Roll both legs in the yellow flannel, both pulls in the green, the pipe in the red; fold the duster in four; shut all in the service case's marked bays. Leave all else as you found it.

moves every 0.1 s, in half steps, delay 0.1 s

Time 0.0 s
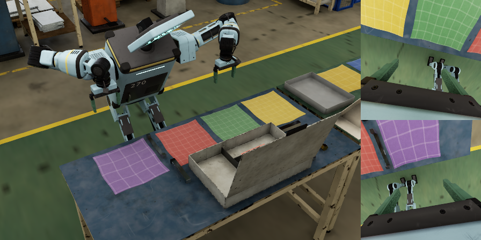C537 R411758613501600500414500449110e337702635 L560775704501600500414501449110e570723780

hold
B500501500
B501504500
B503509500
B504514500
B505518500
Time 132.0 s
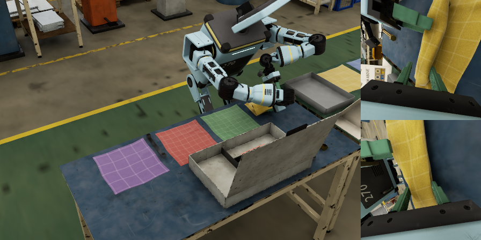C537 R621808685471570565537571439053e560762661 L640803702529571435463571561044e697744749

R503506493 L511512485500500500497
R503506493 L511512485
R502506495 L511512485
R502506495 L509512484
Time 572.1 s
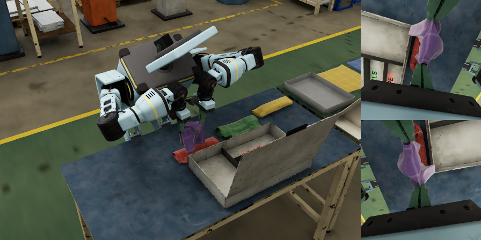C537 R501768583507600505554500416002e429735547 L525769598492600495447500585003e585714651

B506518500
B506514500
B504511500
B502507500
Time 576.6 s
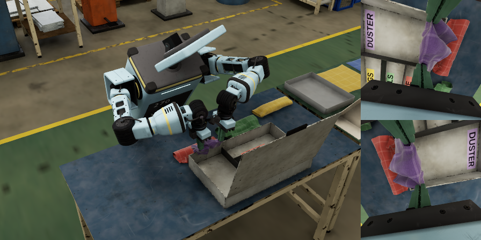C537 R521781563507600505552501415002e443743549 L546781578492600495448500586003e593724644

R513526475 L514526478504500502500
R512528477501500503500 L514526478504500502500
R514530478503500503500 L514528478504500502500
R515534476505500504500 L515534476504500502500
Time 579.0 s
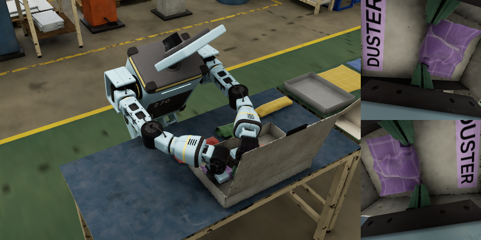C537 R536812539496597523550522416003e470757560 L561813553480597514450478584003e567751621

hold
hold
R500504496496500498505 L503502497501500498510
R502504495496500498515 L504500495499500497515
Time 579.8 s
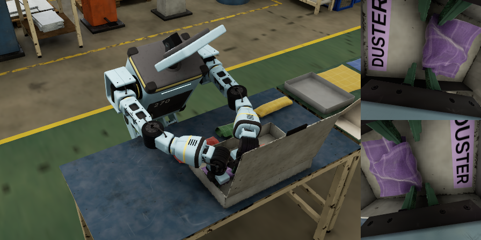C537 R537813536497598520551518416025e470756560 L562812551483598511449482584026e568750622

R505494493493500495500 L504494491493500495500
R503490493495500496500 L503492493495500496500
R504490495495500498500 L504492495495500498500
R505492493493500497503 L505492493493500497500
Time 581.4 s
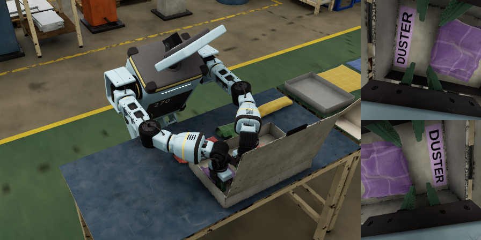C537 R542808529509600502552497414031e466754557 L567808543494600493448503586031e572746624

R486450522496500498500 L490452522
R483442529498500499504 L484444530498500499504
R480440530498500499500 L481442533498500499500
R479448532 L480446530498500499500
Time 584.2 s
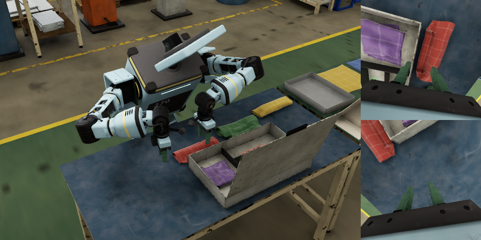C537 R475777545500600500530500404039e399741552 L525789590500600500448500586053e583720637

R438496497 L467520531
R443496495 L468520527
R450496495 L472518523e487500490
R459498495 L478514519e492498494
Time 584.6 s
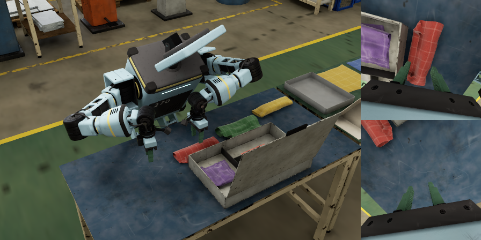C537 R463777545500600500530500405039e390742556 L518793596500600500448500586053e581721635

R472498499 L485510513e493500495
R483498499 L492506508e495502496
L497504503e498498499
L499502502
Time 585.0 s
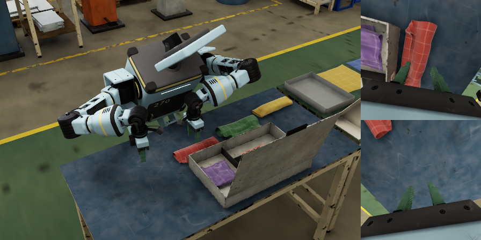C537 R457776544500600500530500405039e384742559 L514796599500600500448500586053e580721634

R500500500
hold
L500500500500500500503
L500508500
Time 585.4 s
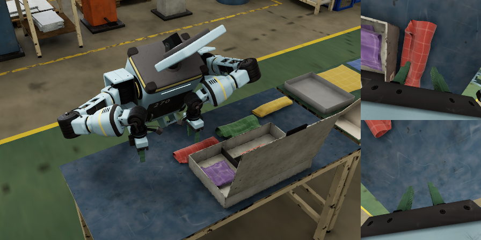C537 R456776544500600500530500405039e384742559 L514796599500600500448500586054e579721634

L500520500
L500532500
L500540500
L500540500
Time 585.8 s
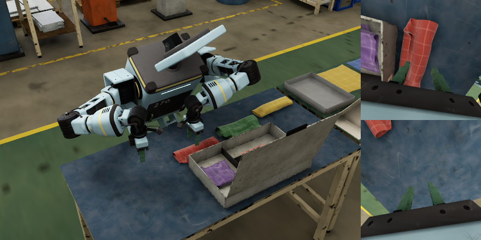C537 R456776544500600500530500404039e384742559 L514802599500600500448500586056e579725632

L500536500
L500532500
L500526500
L500522500e495504496
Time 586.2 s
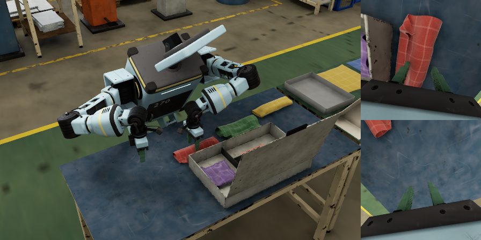C537 R456776544500600500530500404039e384742559 L514809599500600500448500585056e579728631

L500520500e497504497
L500516500
L500516500
L501512498
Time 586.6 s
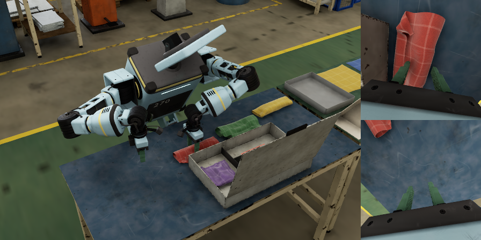C537 R456776544500600500530500405039e384742559 L514814599500600500448500586056e578730630

L501508498
hold
hold
hold
L500500500500500500494
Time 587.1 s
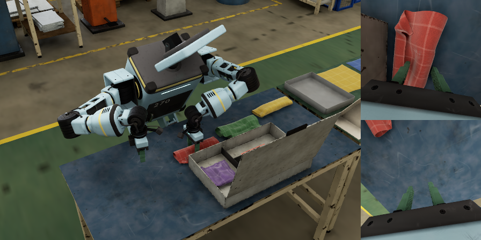C537 R456776544500600500530500405039e384742559 L514815599500600500448500585056e578731629

hold
hold
hold
L500500500500500500491
hold
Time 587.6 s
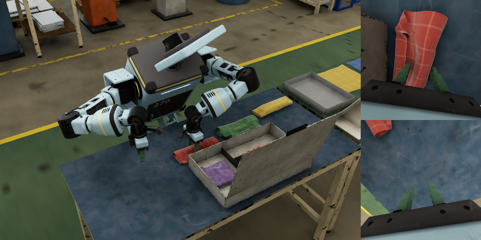C537 R456776544500600500530500404039e384742559 L514815599500600500448500585043e578731629

hold
hold
L500500500500500500490
L500500500500500500490
hold
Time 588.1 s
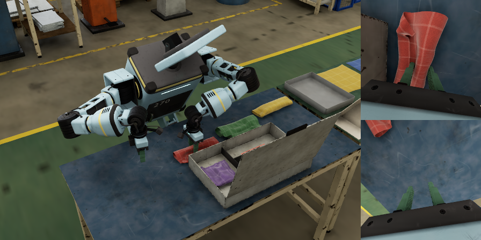C537 R456776544500600500530500404039e384742559 L514815599500600500448500585031e578731629

hold
L500500500500500500492
hold
hold
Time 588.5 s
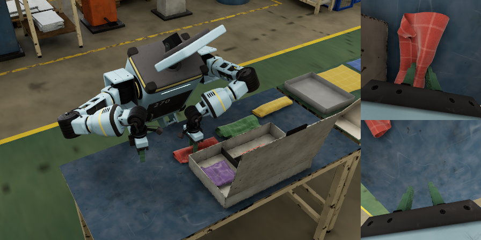C537 R456776544500600500530500404039e384742559 L514815599500600500448500585026e578731629

hold
L500500500500500500490
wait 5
L501500498
hold
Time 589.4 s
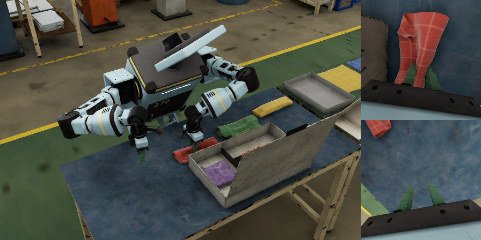C537 R456776544500600500530500404039e384742559 L514815599500600500448500586025e578731629

hold
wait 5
L500496500
L500490500
L500482500
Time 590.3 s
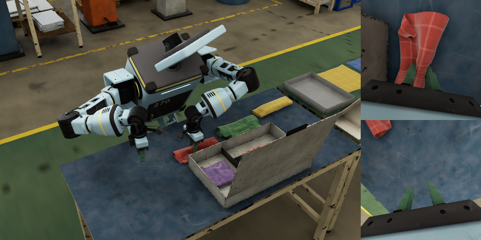C537 R456776544500600500530500404039e384742559 L515814599500600500448500586025e578731629

L500478500
L500474500
L500474500
L500480500
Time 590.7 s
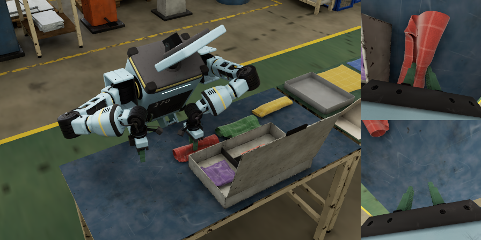C537 R456776544500600500530500404039e384742559 L515809599500600500448500586025e579728631

L500488500
hold
hold
L500498500
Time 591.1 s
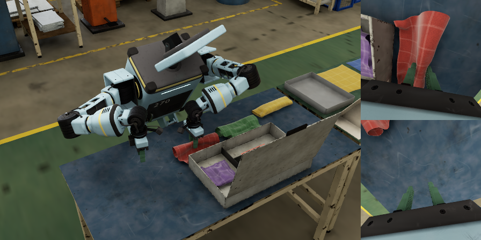C537 R456776544500600500530500404039e384742559 L515807599500600500448500586025e579727631

hold
hold
hold
L502486501
L504472500
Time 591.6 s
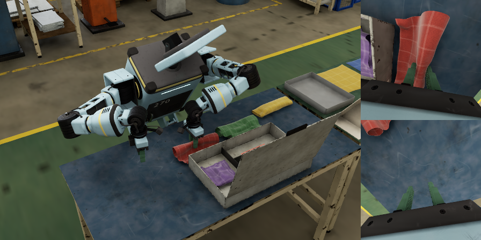C537 R456776544500600500530500404039e384742559 L515807599500600500448500586025e579727631

R500500500 L506456501e503472512
L509446500e509464519
L511446500
L514452502
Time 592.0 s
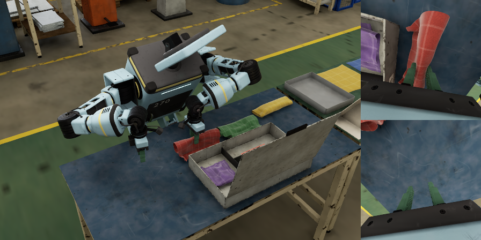C537 R456776544500600500530500404039e384742559 L516798599500600500448500586025e580722634

L520464504
L526474510
L536480514
L543480517
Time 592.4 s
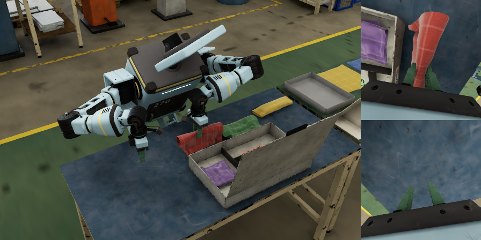C537 R456776544500600500530500404039e384742559 L521790601500600500448500586025e586718640

L552482521e538490543
L557484523e540492548
L559486526e541498551
L559488526e542502554
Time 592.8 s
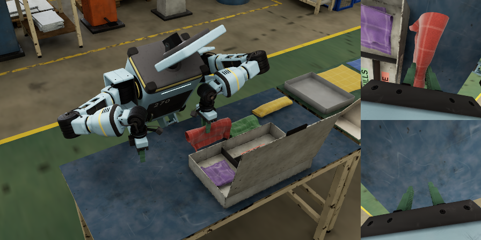C537 R456776544500600500530500404039e384742559 L531787605500600499448501586025e593717648

L555490524e536502551
L553494524e534508548
L551498523e528508545
L551502523502500501500e527508547
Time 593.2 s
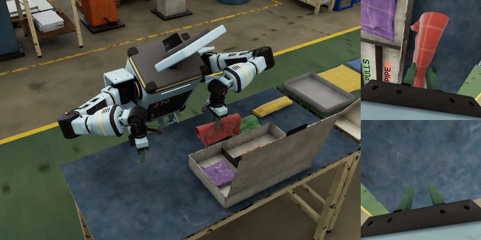C537 R456776544500600500530500404039e384742559 L543785610500600499448501586025e601718659

L553502524
L557502525
L557506525
L555506524
